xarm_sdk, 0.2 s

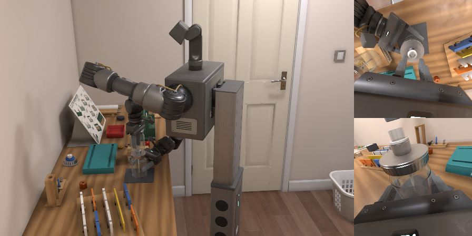R 336 59 57, 41 88 -24, 91 -42 0, 79. L 339 56 178, 1 0 -100, 6 100 0, 30. Base. Camera -464 1656 1016, 32 -87 -37, -94 -34 -1
right.set_servo_cartesian([335.9, 59.2, 56.9, 179.8, -76.1, 65.2])
right.set_gripper_position(611)
left.set_servo_cartesian([339.0, 56.2, 177.6, -179.8, 0.4, 176.3])
left.set_gripper_position(232)
base.move(0.0, 0.0, 0.0)

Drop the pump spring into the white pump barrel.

right.set_servo_cartesian([336.1, 59.6, 56.8, 179.6, -76.0, 65.4])
right.set_gripper_position(549)
left.set_servo_cartesian([370.6, 75.9, 182.3, -180.1, 1.3, 182.3])
